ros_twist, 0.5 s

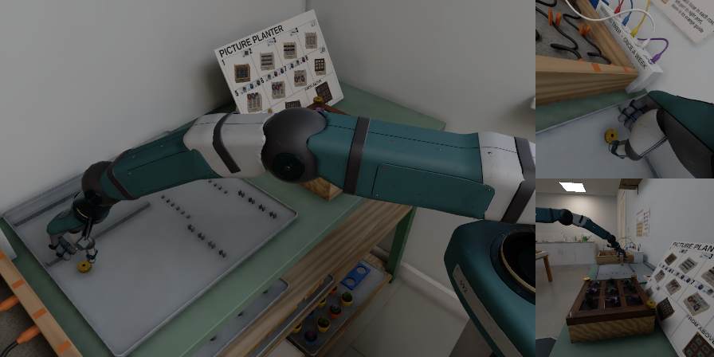R 724 -408 54, -1 0 -100, 84 -54 -1, 36, tips 15 21 124, 24 72 125, 6 72 125. Base. Camera 502 236 730, -20 -73 -65, -96 27 -1

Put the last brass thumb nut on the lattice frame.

twist: {linear: {x: 0.001, y: -0.007, z: -0.069}, angular: {x: -0.01, y: -0.02, z: 0.00}}
gripper: {position: 0.036}
thumb: {thumb_x: 0.000, thumb_y: 0.000, thumb_z: 0.000}
index: {index_x: 0.000, index_y: 0.000, index_z: 0.000}
middle: {middle_x: 0.000, middle_y: 0.000, middle_z: 0.000}
cmd_vel: {linear: {x: 0.000, y: 0.000}, angular: {z: 0.000}}
